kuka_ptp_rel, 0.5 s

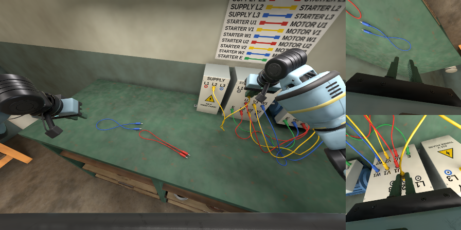R joints 83 43 -38 93 45 -99 42, 630 -365 1021, 47 -13 -87, 27 96 0, 10. L joints 95 74 -65 123 64 -83 60, 499 378 1008, 49 9 -87, -21 98 -1, 25. Torso joints 435. Base. Head 0 46. Camera 179 0 1347, 70 0 -72, 0 -100 0

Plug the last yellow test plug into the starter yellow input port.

R: PTP_REL {A1 1.89, A2 -2.11, A3 -0.47, A4 -6.43, A5 -0.81, A6 2.55, A7 -3.02}
R: GRIP(0.4)
L: PTP_REL {A1 0.01, A2 -0.30, A3 -0.07, A4 -0.33, A5 -0.07, A6 -0.07, A7 -0.08}
SET_base({forward -0.3, left 0.2, turn_left 0.00})
